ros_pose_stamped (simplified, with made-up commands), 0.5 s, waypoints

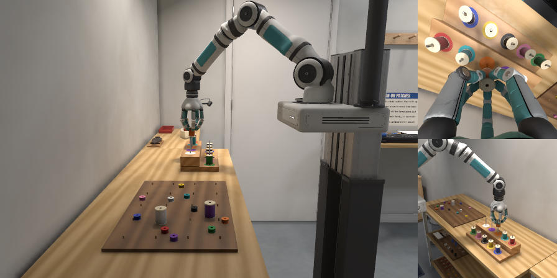R 523 -378 169, 0 0 -100, 44 90 0, 25, tips 0 -19 146, 18 -5 146, 12 17 146, -13 18 146, -21 -7 146. Base. Camera 455 1190 396, -1 -98 -18, -100 1 1
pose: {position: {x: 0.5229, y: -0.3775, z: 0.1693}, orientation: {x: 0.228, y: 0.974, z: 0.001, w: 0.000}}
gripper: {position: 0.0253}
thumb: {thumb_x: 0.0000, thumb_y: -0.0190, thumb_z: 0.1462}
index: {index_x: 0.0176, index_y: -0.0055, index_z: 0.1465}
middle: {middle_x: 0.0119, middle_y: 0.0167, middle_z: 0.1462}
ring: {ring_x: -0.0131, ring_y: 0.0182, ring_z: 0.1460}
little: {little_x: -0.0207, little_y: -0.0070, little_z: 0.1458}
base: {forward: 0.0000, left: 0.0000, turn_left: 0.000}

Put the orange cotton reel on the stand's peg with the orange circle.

pose: {position: {x: 0.5227, y: -0.3780, z: 0.1262}, orientation: {x: 0.228, y: 0.974, z: 0.001, w: 0.001}}
gripper: {position: 0.0108}
thumb: {thumb_x: 0.0000, thumb_y: -0.0090, thumb_z: 0.1411}
index: {index_x: 0.0027, index_y: -0.0022, index_z: 0.1385}
middle: {middle_x: 0.0011, middle_y: 0.0065, middle_z: 0.1392}
ring: {ring_x: -0.0033, ring_y: 0.0061, ring_z: 0.1380}
little: {little_x: -0.0077, little_y: -0.0012, little_z: 0.1388}
base: {forward: 0.0000, left: 0.0002, turn_left: 0.000}
